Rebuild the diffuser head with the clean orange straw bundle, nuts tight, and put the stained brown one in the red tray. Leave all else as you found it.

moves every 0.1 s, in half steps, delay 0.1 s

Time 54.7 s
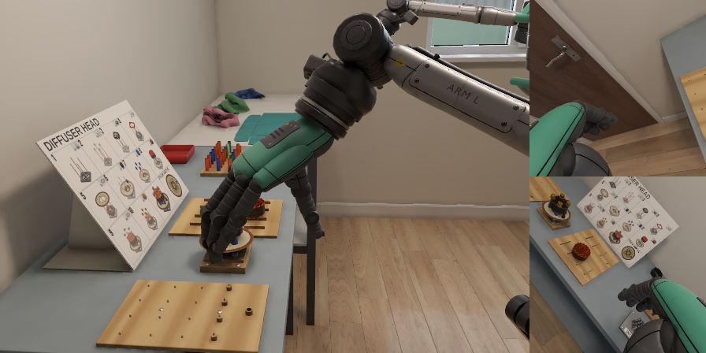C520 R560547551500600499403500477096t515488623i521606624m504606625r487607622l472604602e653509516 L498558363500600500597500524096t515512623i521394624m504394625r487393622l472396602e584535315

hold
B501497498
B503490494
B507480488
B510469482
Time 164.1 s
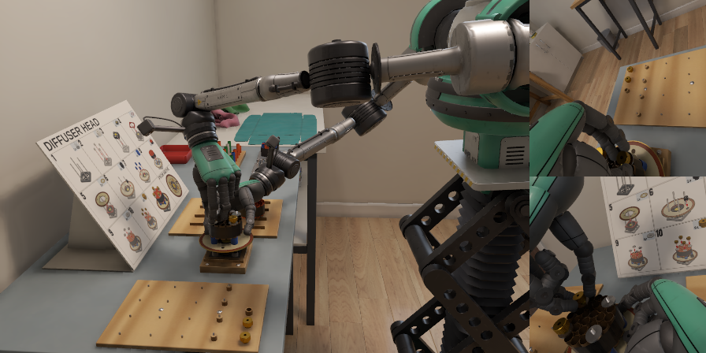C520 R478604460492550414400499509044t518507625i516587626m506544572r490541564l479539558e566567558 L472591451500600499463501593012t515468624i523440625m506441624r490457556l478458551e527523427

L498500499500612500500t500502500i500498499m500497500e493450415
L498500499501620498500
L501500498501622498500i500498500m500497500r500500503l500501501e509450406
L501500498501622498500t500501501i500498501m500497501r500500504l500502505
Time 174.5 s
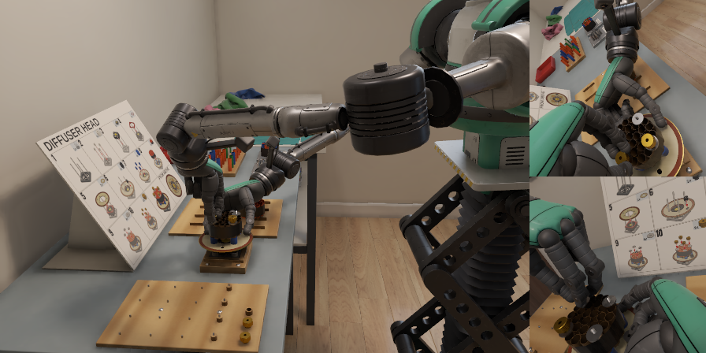C520 R478604460492550414400499509044t519507625i516588626m506544572r490541564l479539558e566568558 L472591451500600499497499400008t516464624i524443625m506440625r490459557l478459552e535529387

L497496503502410501500t501490496i499505498m499506497r500499499
L497498503502420501500t501488496r499498499
L497498503502426501500i499506498
L497496500502428501500e502460494
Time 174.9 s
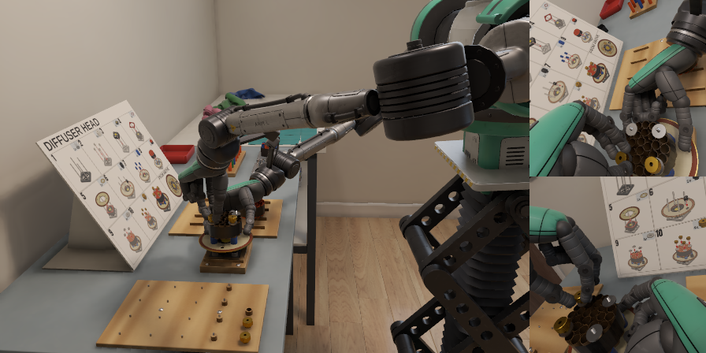C520 R478604460492550414400500509044t519507625i516588626m506544572r490541564l479539558e566568558 L472591451500600499557499418007t516464624i524443624m506441624r490457556l478458551e541522375

L497498500500430500500
L497498500500430500500
L497498500500426500500e489498517
L497498500500410500500
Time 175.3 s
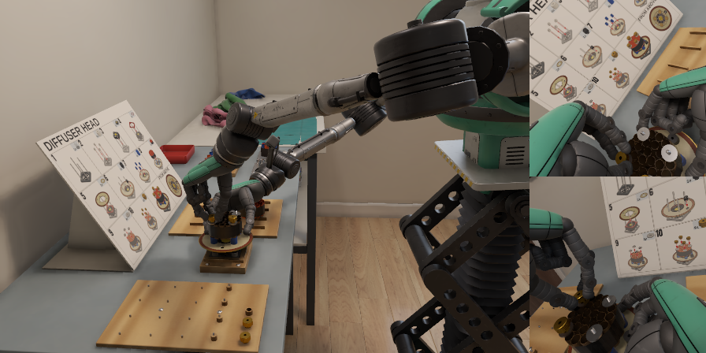C520 R478604460492550414400499509044t519507625i516588626m506544572r490541564l479539558e566567558 L472591451500600500592499461007t516464624i524443625m505441624r490457556l478458551e541516375

L496498499500394500500
L496500499499382502500e458512572
L496498499499378502500
L497498500497378500500e458516596
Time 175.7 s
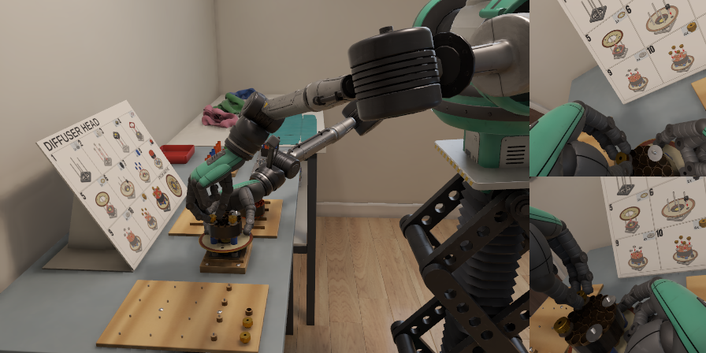C520 R478604460492550414400499509044t519507625i516588626m506544572r490541564l479539558e566567558 L471591451500600501592500539007t516465624i524444625m505442624r490457556l478458551e533519388

L498500499498376499500
L498500499498376499500e474526606
L500498497498376499500
L501498498498376499500
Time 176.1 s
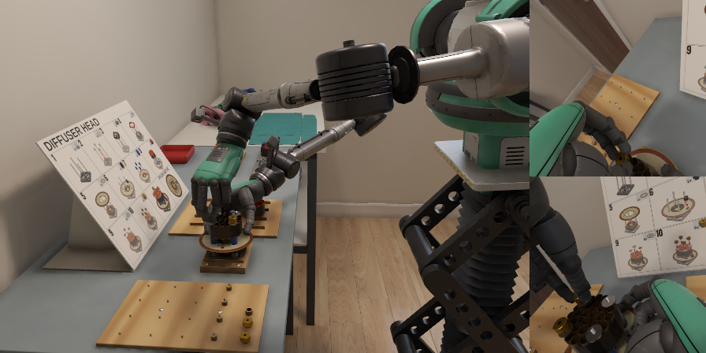C520 R478604460492550414400499509044t518507625i516588626m506544572r490541564l479539558e566568558 L471591451500600500530500596007t516465624i524444624m505441624r490457556l478458551e528525408

L501500498500378500500
L503500500500392500500e502514593
L503500500500406500500
L502498501500420500500t501491497i499504499m500504499e512492586
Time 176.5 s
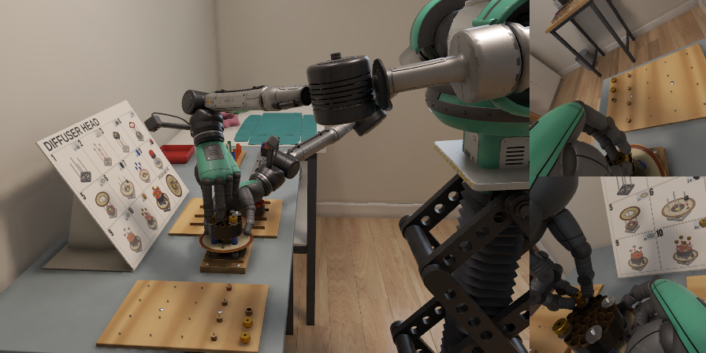C520 R478604460492550414400499509044t518506625i517587626m506544572r490541564l479539558e566568558 L471591451500600500453500588007t516464624i524444625m505441624r490457556l478458551e528529428

L502498501500454500500t500497499i499501499m500501499
L499498502500494500500t500501500i500500499m500499500
L500500500500540500500t500502500i500499500m500499500
L498500499500572500500t500502500i500498500m500498500
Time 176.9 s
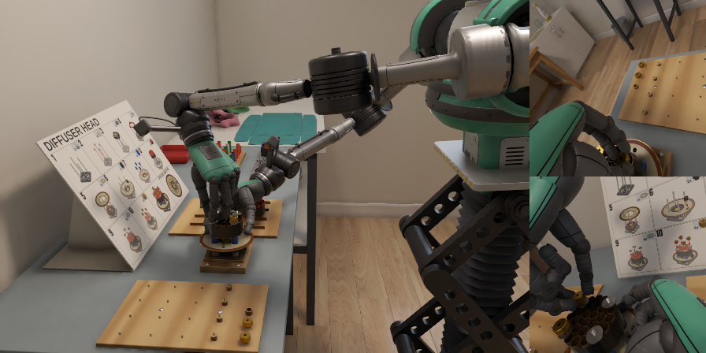C520 R478604460492549413400499509044t518506625i517587626m506544572r490541564l479539558e566568558 L472591451500600499440501580009t516466624i524443624m505440624r489457556l478458551e529528434

L500500497501594498500t499502500i500498500m500497500e487474413
L498500499501610498500t500503500i500497500m500496500
L498500499500620500500
L500502500500622500500t500503500i500496500r500502504l501502503e506462403
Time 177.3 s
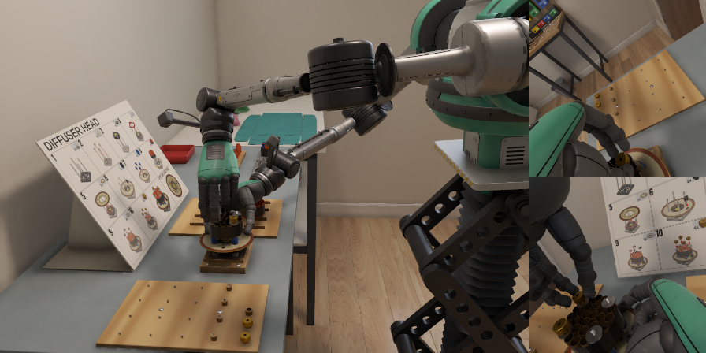C520 R478604460492550414400499509044t518506625i516587626m506544572r490541564l479539558e566567558 L471591451500600500517500599016t516469624i524439625m505436624r490457556l478458551e527522412

L502500501501620498500t499502500m501499501r500501503l500501503
L503500500500620497500i499497500r500502507l501502506
L501500498501622498500r500500504l500501503e530472402
L500500500501622498500
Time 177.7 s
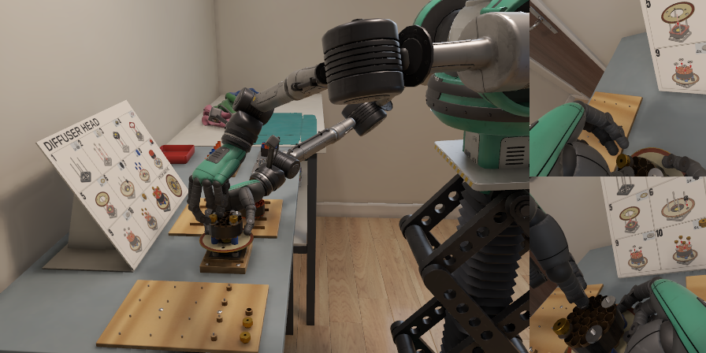C520 R478604460492550414400499509044t518506625i516587626m506544572r490541564l479539558e566568558 L471591451500600499586500551020t515471624i524436625m506435625r490459562l478460556e531515393

L502500501501620498500i500500501r500500502l500500502e541484414
L500500500503618500500r500500502
L498498499503608500500e531480451
L498498499502588501500r500500502l501500502
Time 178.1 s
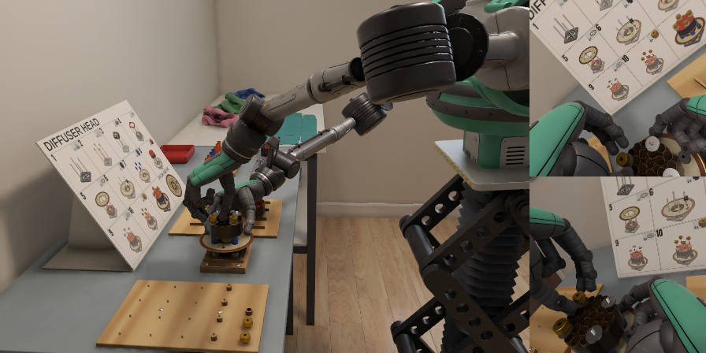C520 R478604460492550414400499509044t518506625i516587626m506544572r490541564l479539558e566567558 L472591451501600499598499479020t515471624i524435626m506435625r490459564l478461558e538513380

L497498500502572501500
L496500499503566500500
L496498499501564498500r500501501
L496498499500562500500
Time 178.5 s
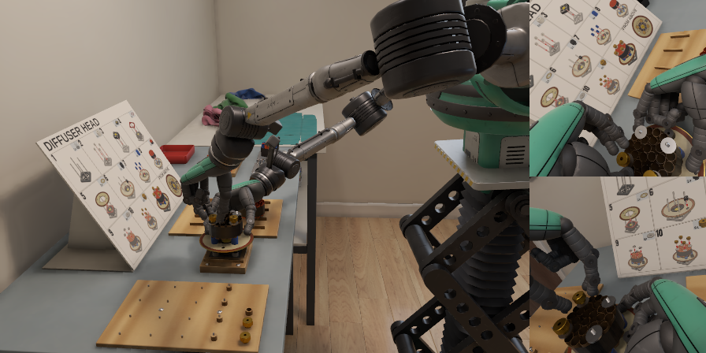C520 R478604460492550414400499509044t518506625i516587626m506544572r490541564l479539558e566567558 L472591451500600500574500433020t515471624i524435626m506435625r490459565l479461559e541510376

L499500502502564501500e498560499
L499500502502568501500e499578504
L500502500500582500500e488580527
L500500500500598500500
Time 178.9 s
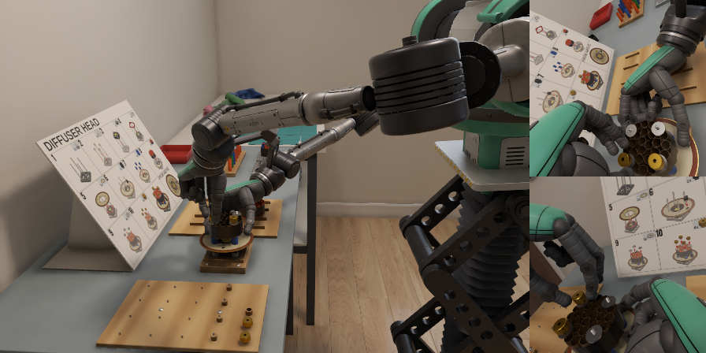C520 R478604460492550414400499509044t518506625i516587626m506544572r490541564l479539558e566568558 L471590451500600500535500406020t515471624i524435626m506435625r490460566l479461560e540521376

L500504500498612499500
L497500503500620500500i500502500m500501500
L499498504500608500500t500496500i500506500m500505500
L500498503500588500500
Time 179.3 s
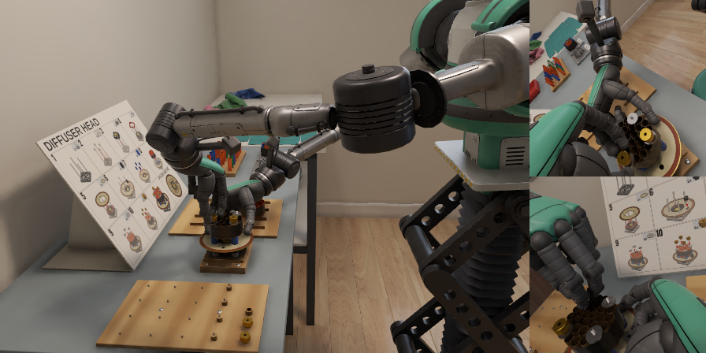C520 R478604460492550414400499509044t518506625i516587626m506544572r490541564l479539558e566568558 L472591451500600501451501413018t515470624i524437626m506437625r490460566l479461560e531530399

L498498499497576500500t500496500i500505500m500505500
L498498499496564502500t500498500m500503500
L499498502496538502500t500497499i500503499m500501499
Lt500491497i499505498m500503498r500500497l500500498
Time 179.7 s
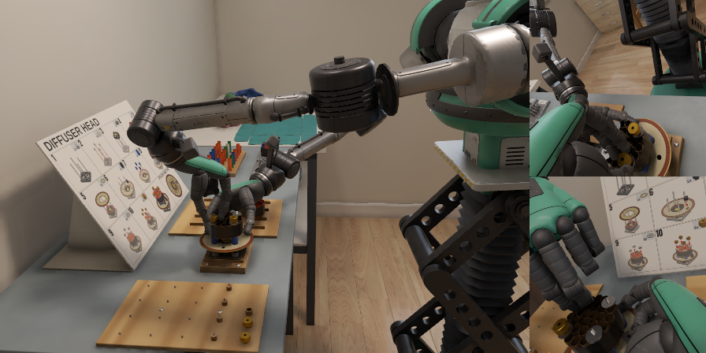C520 R478604460492550414400499509044t518506625i516587626m506544572r490541564l479539558e566568558 L472591451501600501419501441012t516468625i524442626m506442625r490460566l479461560e527529420

L497498497t501486495i499507497m499504497
Lr500500497l501500497
L497498500499492502500t500492498i499505499m500503500r500500497l501499497
L499498502499466502500e499496426
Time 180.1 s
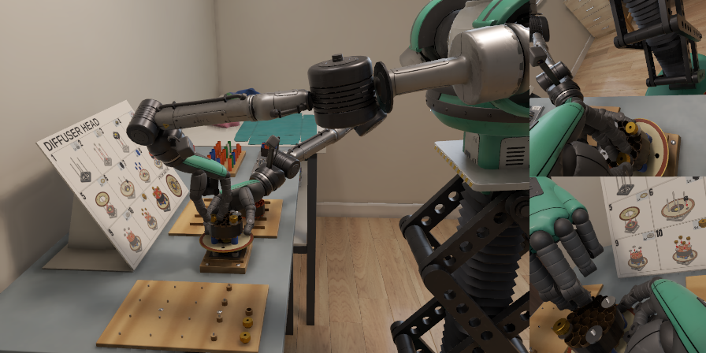C520 R478604460492550414400499509044t518506625i516587626m506544572r490541564l479539558e566568558 L472591451500600500420500440008t516466623i524443625m506442624r490460563l479460556e527529420

L498500499500442500500m500503499r500500497l500500498
L500500497500432500500t500491498i499506498m500504498r500500497l500500498
L498500499502416501500t501489497l500500498
L497500500502396501500t502488496i498506497m500505498r500499497l500499498e546496368
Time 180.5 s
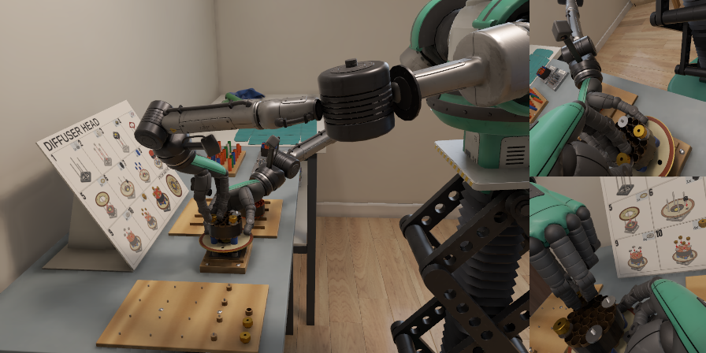C520 R478604460492550414400499509044t518507625i516587626m506544572r490541564l479539558e566567558 L472591451500600499448499415008t515466624i524444625m506443624r490460560l479460554e529529403

L498500499502386501500l500499498
L498498499502390501500r500499498l500499498e546474405
L498498499503400500500r500499499e537462432
L498498499503414500500
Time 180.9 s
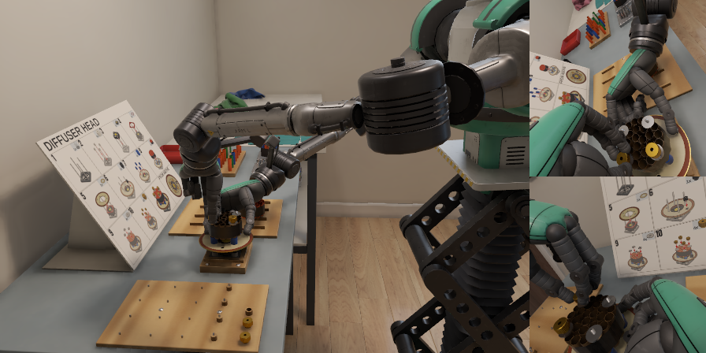C520 R478604460492550414400499509044t518507625i516588626m506544572r490541564l479539558e566567558 L472591451500600499531499405008t515465624i523443625m506442625r490459557l478459552e540524377

L498498499502424501500
L498498499502428501500m499506497r500499499
L498500499500428500500e500464497
L498500499500430500500
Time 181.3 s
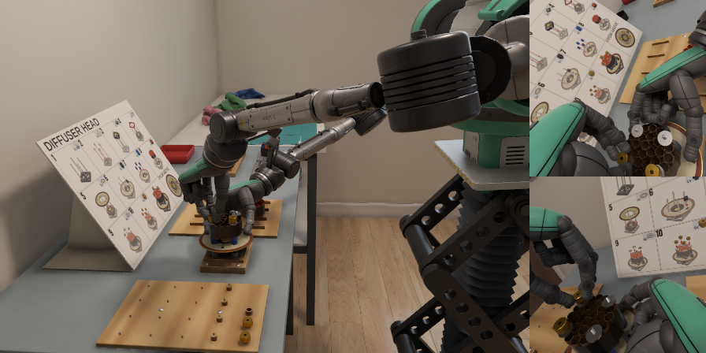C520 R478604460492550414400499509044t518507625i516588626m506544572r490541564l479539558e566568558 L472591451500600500575500433007t516465624i523443625m506443624r490458556l478459551e542517374

L497498500500430500500
L498498499500420500500
L498500499498404499500e476506535
L497500500500388500500
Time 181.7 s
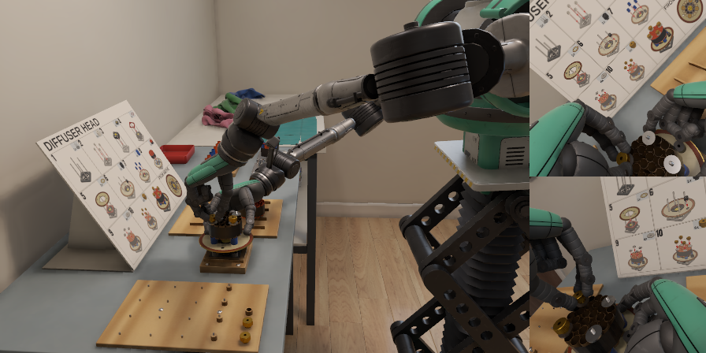C520 R478604460492550414400499509044t518507625i516588626m506544572r490541564l479539558e566568558 L472591451500600500597500475007t516465624i523443625m505443624r490458556l478459551e541517375

L499500502499380502500e457510576
L499498502499378502500
L499498502498378499500e462518598
L500500500498376499500
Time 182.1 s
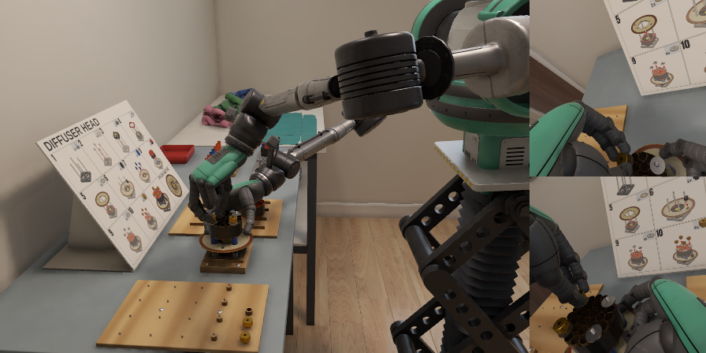C520 R478604460492550414400499509044t518507625i516588626m506544572r490541564l479539558e566568558 L471591451500600500583500556007t516466624i523443625m505443624r490458556l478459551e533520389

L500500500498376499500e478526604
L502500501500376500500
L502498501500378500500
L502500501500384500500
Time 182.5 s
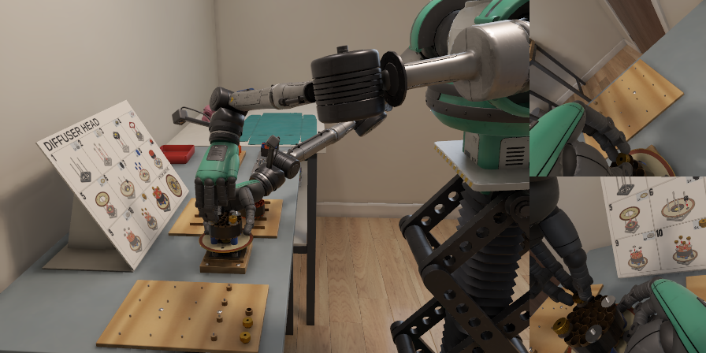C520 R478604460492550414400499509044t518507625i516588626m506544572r490541564l479539558e566568558 L472591451499600500509500600007t515466624i523443625m505443624r490458556l478459551e527525410

L502500501500396500500e505506593
L500500500500408500500
L500498500500434500500t500495499i500503499m500503499e511490574
Lt499500500i500501500m500501500
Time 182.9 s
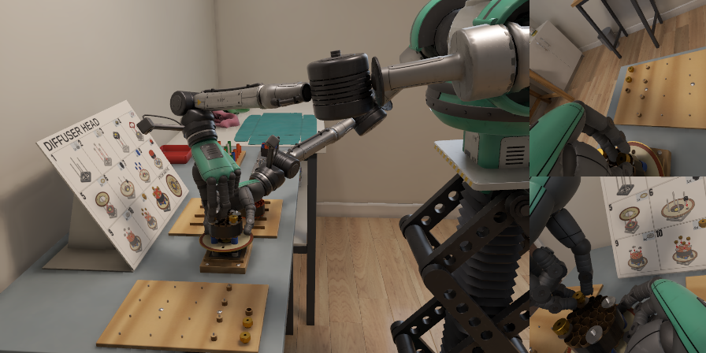C520 R478604460492550414400499509044t518506625i516587626m506544572r490541564l479539558e566567558 L472591451500600500439500579008t516466624i523443625m505444624r490458556l478459551e529528433

L497498500499516502500t499501500i500499500m500499500
L498500499500560500500t500501500i499499500m500498500
L497500497500588500500t500502500i499498500m500497500
L497500497500606500500t500503500i499498500m500497500e490468410
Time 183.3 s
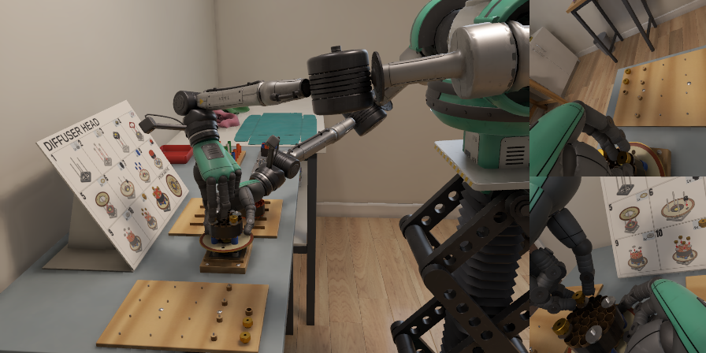C520 R478604460492550414400499509044t518506625i516587626m506544572r490541564l479539558e566567558 L472591451500600500467500594012t516468624i523440625m505441624r490458556l478459551e527526424

L498500499500616500500t500503500m500497500
L501500498500622497500t500501500m500498500
L500500500500622497500i500497500m500498500r500501502l500500501e512462403
L500500500501622498500t500501500m500498500r500501504
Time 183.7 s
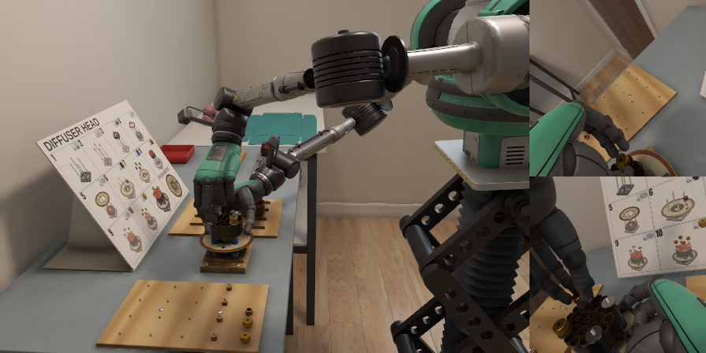C520 R478604460492550414400499509044t518506625i516587626m506544572r490541564l479539558e566568558 L471590451500600499549501587017t515470624i523438626m505438624r490458556l478459551e528518405

L503500500501620498500i501497500m501498501l501502505e527466403
L501500498501620498500
L500500500501622498500r500502504l500501502
L500500500503620500500m500499500l500500502e543488418
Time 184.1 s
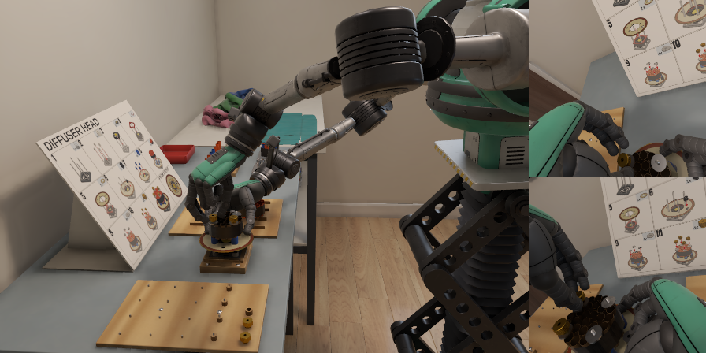C520 R478604460492550414400499509044t518506625i516587626m506544572r490541564l479539558e566567558 L472590451501600499596500529020t515471624i524435626m506436625r490459560l479461556e532513390

L500498500503614500500r500502503
L498498499503594500500r500500502e523478467
L496498499502576501500r500500502l500500502
L496498499502566501500
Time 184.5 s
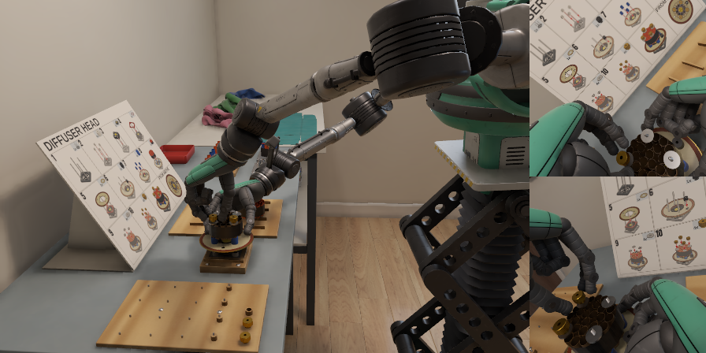C520 R478604460492550414400499509044t518506625i516587626m506544572r490541564l479539558e566567558 L472590451500600499587499451021t515471624i524435626m506435625r490461564l478460557e540509377

L497502500501562498500r500499502l500500502
L496500499500562500500
L497500500502564501500e502552494
L499500502502564501500e503572497
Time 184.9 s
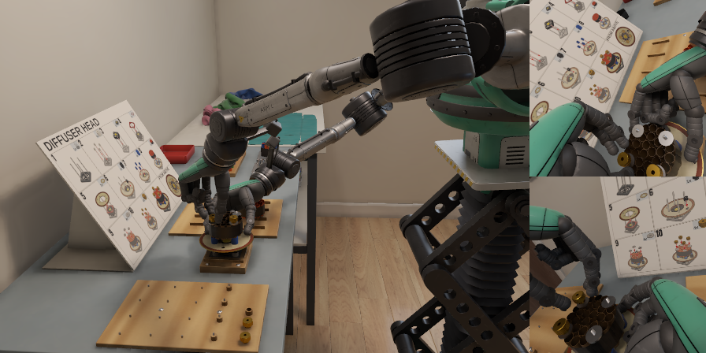C520 R478604460492550414400499509044t518506625i516587626m506544572r490541564l479539558e566567558 L472590451500600499557499418021t515471624i524435626m506435625r490460566l478460559e541514376

L500502500500574500500e493580515
L500502500498592499500
L500502500500606500500
L499498502500616500500
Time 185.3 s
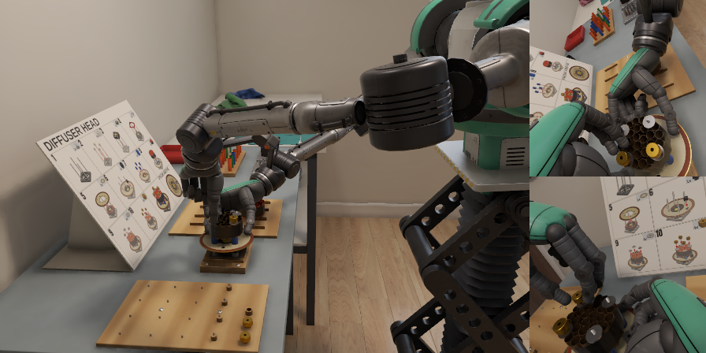C520 R478604460492550414400499509044t518507625i516587626m506544572r490541564l479539558e566568558 L472591451500600499509499400021t515471624i524435626m506435625r490460566l478460559e539525379

L499500502500616500500t500498500i500504500m500504500
L500498503500600500500t500496500i500506500m500505500
L499498502497584500500
L498498499497574500500i500504500m500504500
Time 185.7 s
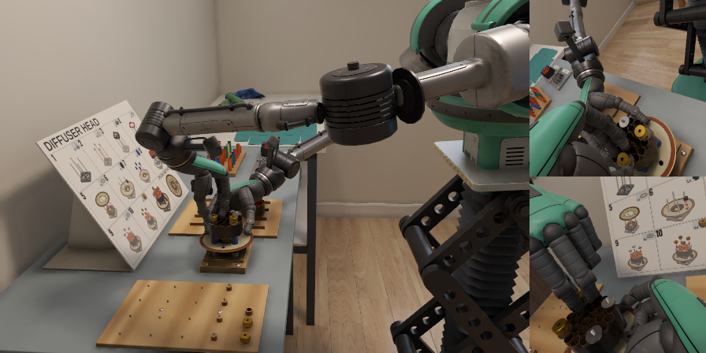C520 R478604460492550414400499509044t518506625i516587626m506544572r490541564l479539558e566568558 L472591451500600501433501425013t516468624i524440626m506439625r490460566l478460559e528529407

L498498499497548500500t500499500m500501500
L497498500496520502500t500495499i499503499m500502499r500500498l501500499
L498498499t500489497i499505498m500504498r500500497l501500497
L498498499t500492497i499503498m500502498
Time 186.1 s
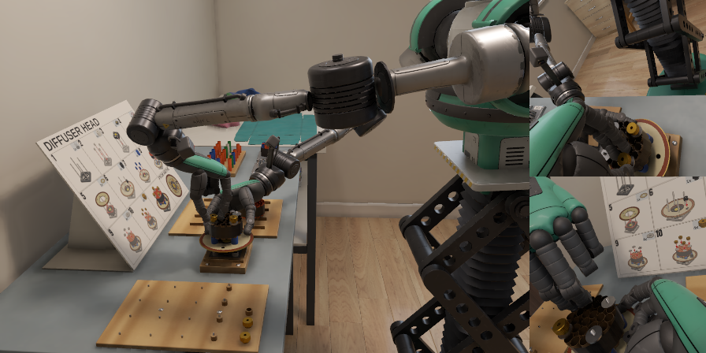C520 R478604460492550414400499509044t518506625i516587626m506544572r490541564l479539558e566568558 L472591451500600500419500442010t516467624i523442625m506442624r490460565l479460558e527529419

Lt500493498i500504499m500502499r500500497
Lt500493498i499504499m500503499r500500497l500500498
Lt500492498i499505499m500504499l500500498
Lr500500497l500499498
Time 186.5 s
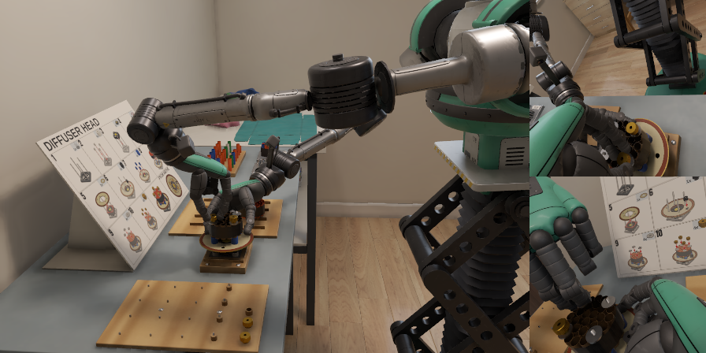C520 R478604460492550414400499509044t518506625i516587626m506544572r490541564l479539558e566568558 L472590451500600500419500441009t516466624i524443625m506442624r491460561l479460555e527529419

Lr500500497l500499498
L497498500l500499498
Lr499499497l500499498
hold
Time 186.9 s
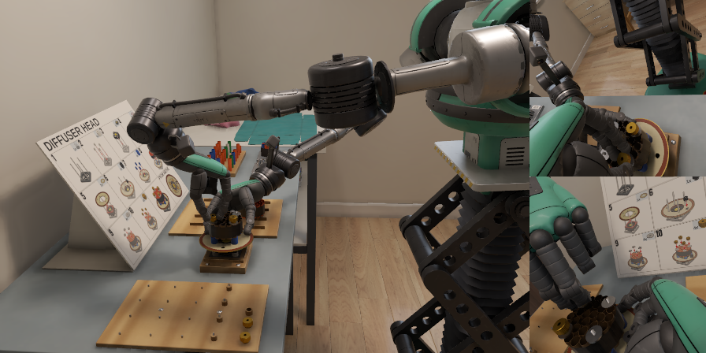C520 R478604460492550414400499509044t518506625i516587626m506544572r490541564l479539558e566568558 L472590451500600500419500442008t516466624i524443625m506443624r491460559l479459553e527529419

hold
L498500499500474500500
L500500500500446500500r500498499l500500499e508500397
R501506498501500498500 L500500497501430498500
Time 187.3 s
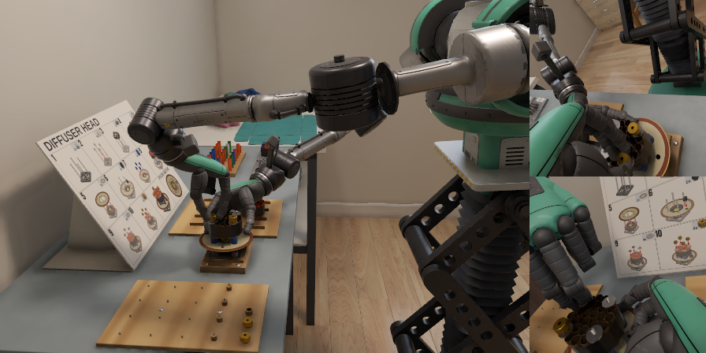C520 R478604460492550414400499509044t518507625i516588626m506544572r490541564l479539558e566568558 L472591451500600499430499428008t515466624i524443625m506443624r490459557l478458552e528529410

L501500498503418500500t501490497i499506498m499505498
L500500500502398501500t501488497e541498367
L500500500502386501500t502488496m500506497
L501498498502388501500i499506498e545478400
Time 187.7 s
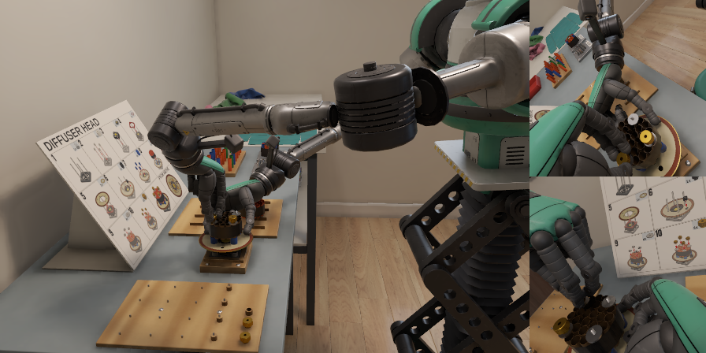C520 R478604460492550414400500510044t518507625i516588626m506544572r490541564l479539558e566568558 L472590451500600499481499402008t515466624i524443625m506443624r490457556l478458551e533529392

L498498499502398501500t501488496i499507498m500506498e538462427
L500498500503412500500m499507497
L500498500503422503500
L500500500502426501500
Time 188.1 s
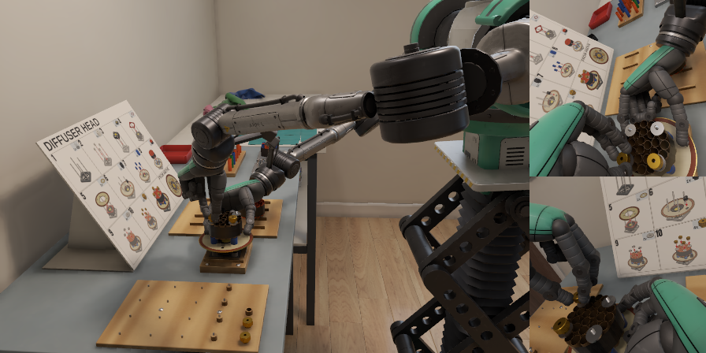C520 R478604460492550414400500509044t518507625i516588626m506544572r490541564l479539558e566568558 L472590451500600499548499412007t515465624i524444625m506443625r490457556l478458551e541523376

L500500500500428500500e500460497
L500500500501430498500
L500500500500430500500
L500500500500424500500
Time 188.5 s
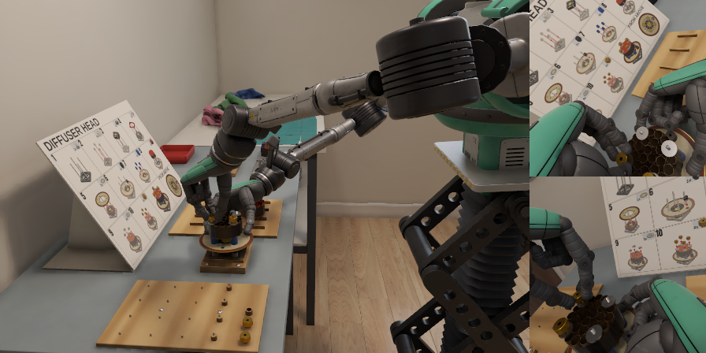C520 R478604460492550414400500509044t518507625i516588626m506544572r490541564l479539558e566568558 L472590451500600500584500446007t515465624i524444625m505443624r490457556l478458551e542516374

L499500502498408499500t503488496e477506533
L499500502498390499500
L499500502499380502500e457510576
L499500502499378502500
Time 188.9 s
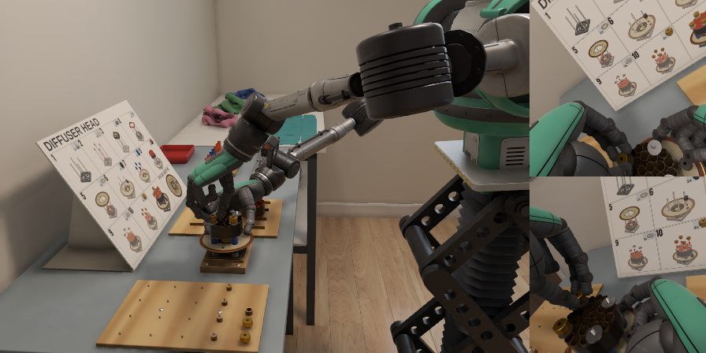C520 R478604460492550414400500509044t518507625i516587626m506544572r490541564l479539558e566568558 L472590451500600501598500522007t516465624i524444625m505443624r490457556l478458551e535518384

L499500502498376499500e459520601
L499500502498376499500
L500500500498376499500
L502500501498376499500e484532606
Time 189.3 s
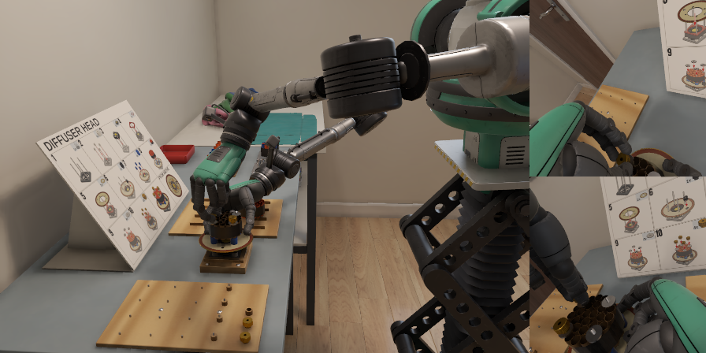C520 R478604460492550414400500509044t518507625i516588626m506544572r490541564l479539558e566567558 L471590451499600500556500583007t516465624i524445625m505443624r490457556l478458551e530521399

L502500501500376497500
L502500501500378497500
L504500501501390498500e502514593
L504500501501404498500e506496589
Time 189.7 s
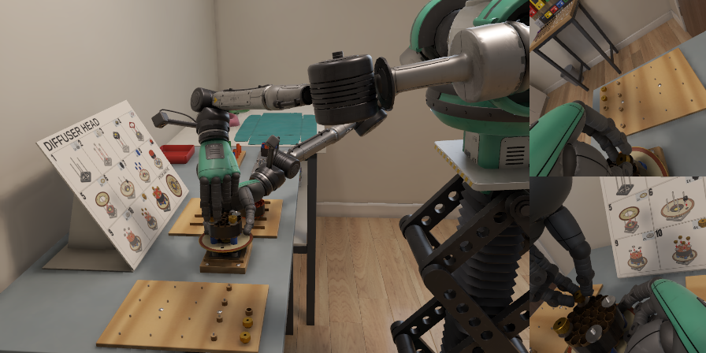C520 R478604460492550414400500510044t518507625i516588626m506544572r490541564l479539558e566568558 L471590451499600500473500596007t516465624i524445625m505443624r490457556l478458551e527528419

L502500501501426498500t501493498i499504498m500504498
Lt500499500i500501500m500501500
L503500500500506500500t499501500i500499500m500499500
L502500501500552500500t499501500i500499500m500498500e487484442
